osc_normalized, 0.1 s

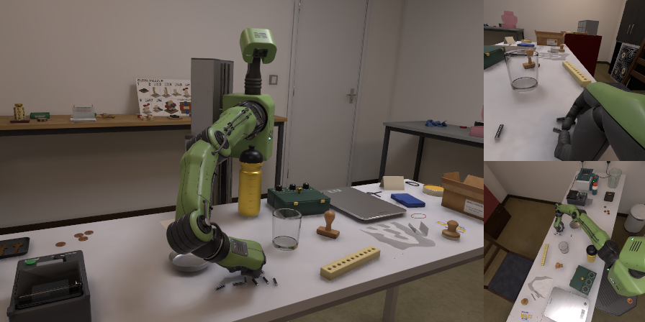R 214 -617 751, -8 51 -86, 93 35 13, 0, tips 18 37 106, 19 53 108, 6 44 65, -10 42 57. Base. Camera 403 -1352 1196, -27 93 -24, 96 28 4

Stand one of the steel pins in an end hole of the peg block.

[0.126, 0.043, 0.032, -0.019, -0.101, 0.085, 1.00, 0.000, 0.000, 0.000, 0.000, 0.000, 0.000, 0.000, 0.000, 0.000, 0.000, 0.000, 0.000, 0.000, 0.000, 0.000]
